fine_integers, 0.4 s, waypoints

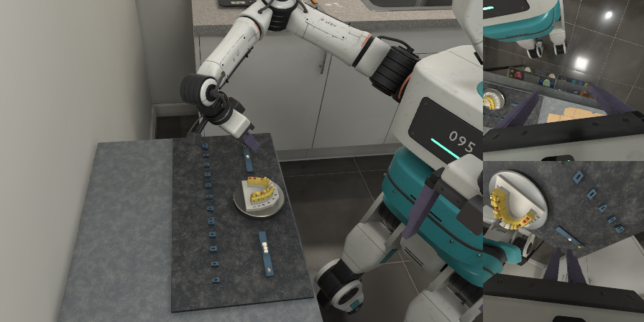R 339 -379 938, -55 -5 -83, 18 -98 -5, 16. L 322 137 1094, 0 0 -100, 0 100 0, 128. Camera 746 226 1584, -38 -61 -70, -86 51 3
33949,-37856,93777,29924,2924,-9077,1629,32183,13667,109366,-1,31413,-9,12800

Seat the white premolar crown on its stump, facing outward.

33831,-39197,90607,29767,-1323,-10779,1629,32204,13657,109372,8,31420,0,12800
